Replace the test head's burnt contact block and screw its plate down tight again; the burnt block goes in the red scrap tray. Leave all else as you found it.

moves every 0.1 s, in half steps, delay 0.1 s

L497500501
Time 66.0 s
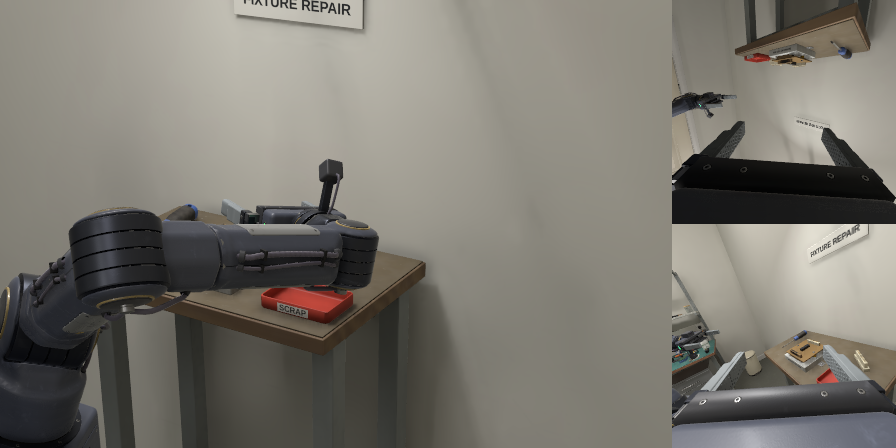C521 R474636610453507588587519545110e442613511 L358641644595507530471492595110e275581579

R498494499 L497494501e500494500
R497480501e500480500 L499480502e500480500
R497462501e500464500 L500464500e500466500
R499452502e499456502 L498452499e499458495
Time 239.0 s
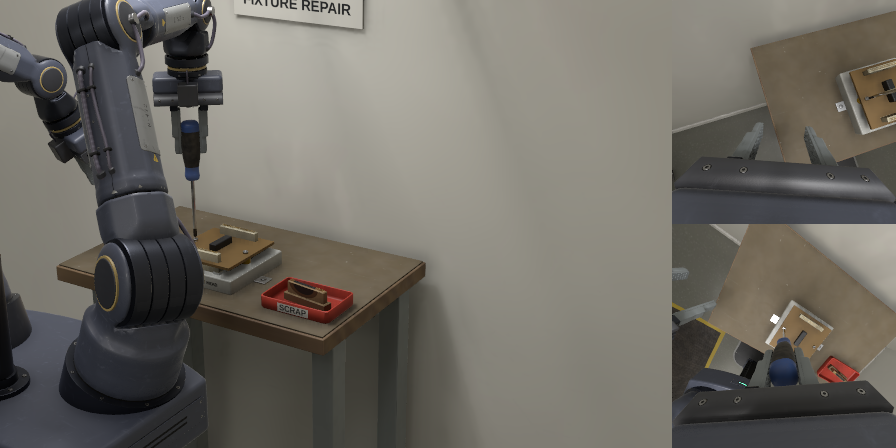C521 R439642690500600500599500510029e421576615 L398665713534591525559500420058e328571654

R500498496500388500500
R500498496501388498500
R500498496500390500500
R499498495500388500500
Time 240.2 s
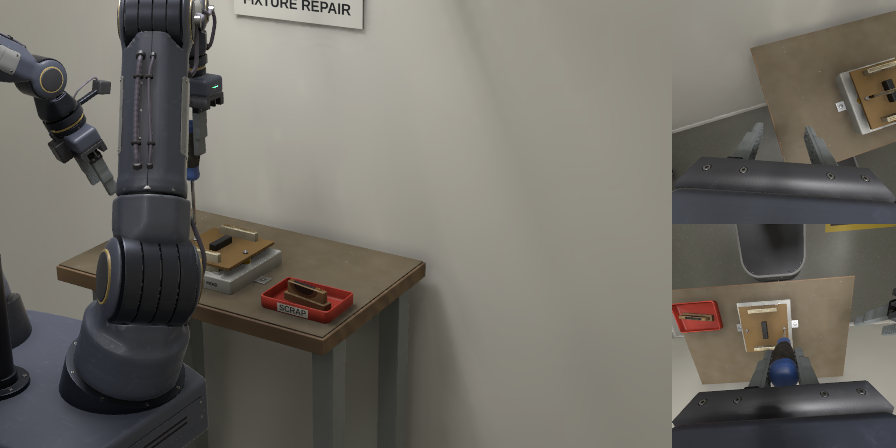C521 R439641689500600500409500542029e440572611 L398665713534591525559500420058e328571654

R504498498500388500500
R504498498500386500500
R504498498500386500500
R502498497500386500500
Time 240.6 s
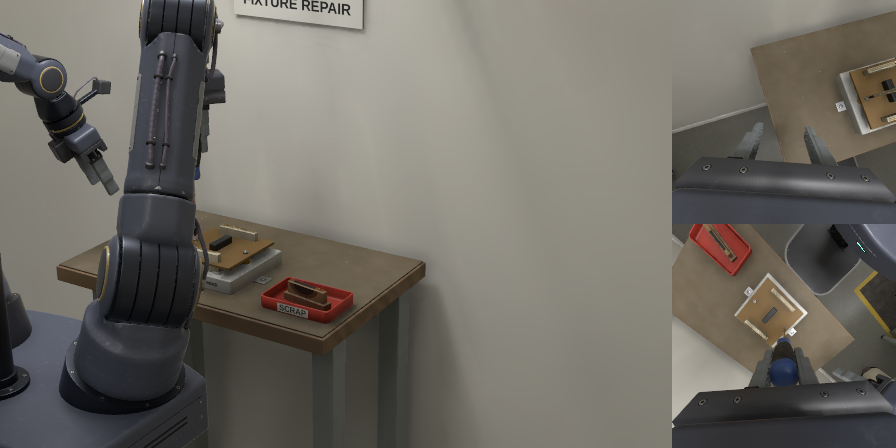C521 R440642689500600500404500471029e447572612 L398665713534591525559500420058e328571654

R501498498500386500500
R503498499502388501500
R502500501502388501500
R500500500500386500500
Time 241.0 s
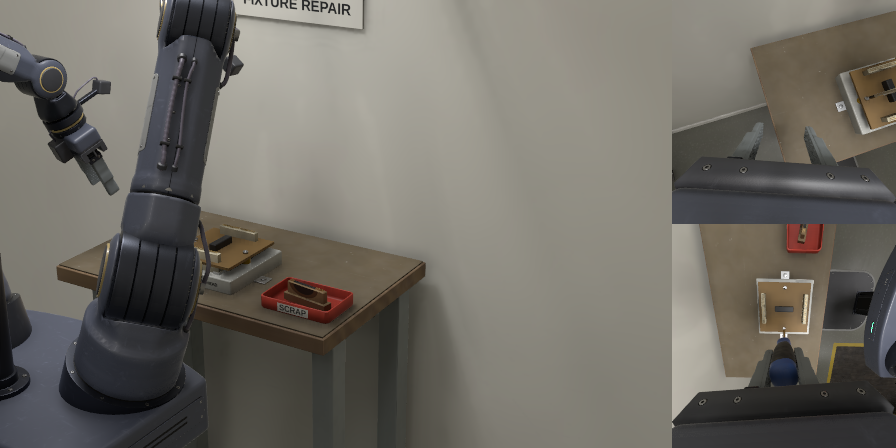C521 R440641690500600500467500406029e453574613 L398665713534591525559500420058e328571654

R498498499501386498500
R500498500502386501500e516508505
R501498498502390501500
R498498499500390500500
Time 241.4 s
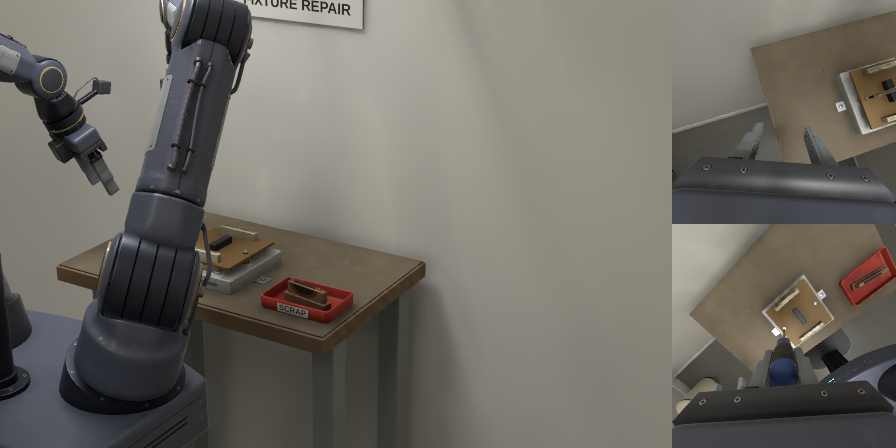C521 R440642690500600500540500408029e458576614 L398665713534591525559500420058e328571654

R498498499500386500500
R498498499500388500500
R499498497500394500500
R499498497502432501500
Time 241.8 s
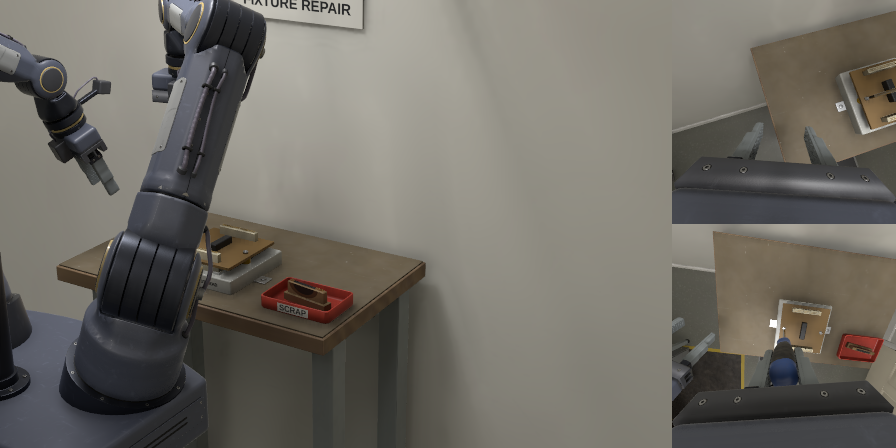C521 R440641691500600500597500477029e462578615 L398665713534591525559500420058e328571654

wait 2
R499498497500500500500
hold
R499500497
R500510496
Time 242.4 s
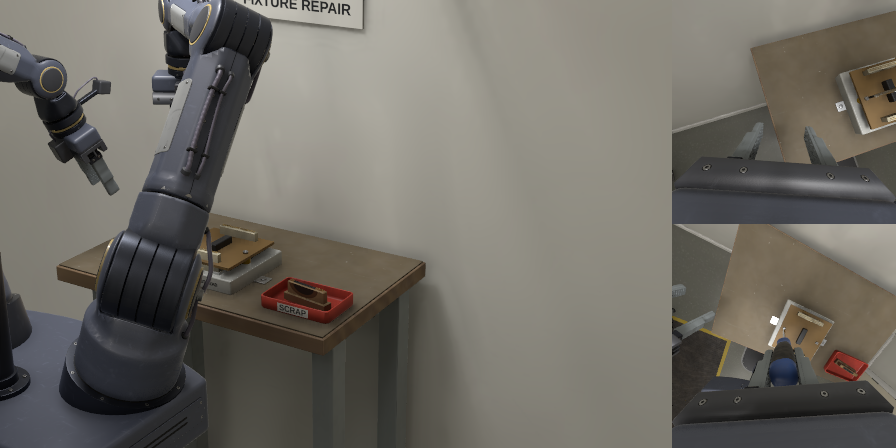C521 R440641691499600500600501497029e464579616 L398665713534591525559500420058e328571654

R500518496501508498500
R502514497498546499500
R502508497500588500500
R502508497500610500500
